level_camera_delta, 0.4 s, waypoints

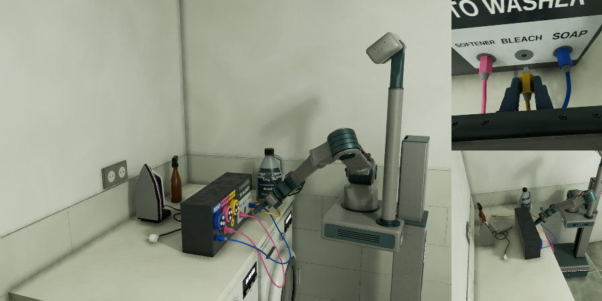R 125 634 1725, -69 67 27, 37 0 93, 20. Base. Camera 698, 0 20 98, 100 2 0

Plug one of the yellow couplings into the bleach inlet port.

R491499502499501499480 B500500500
